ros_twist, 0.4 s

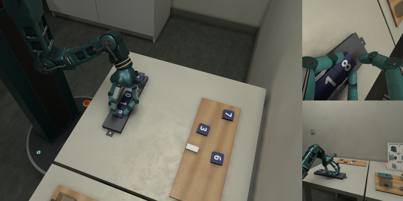R 372 -1 790, 17 -67 -72, -77 -54 33, 34, tips 0 -28 152, 19 11 151, -23 13 152. Camera 773 -390 1606, -32 49 -81, 83 55 0

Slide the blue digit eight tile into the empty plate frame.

twist: {linear: {x: 0.000, y: -0.001, z: 0.002}, angular: {x: 0.00, y: 0.00, z: 0.00}}
gripper: {position: 0.045}
thumb: {thumb_x: 0.000, thumb_y: -0.028, thumb_z: 0.002}
index: {index_x: 0.017, index_y: 0.010, index_z: 0.001}
middle: {middle_x: -0.028, middle_y: 0.014, middle_z: 0.004}
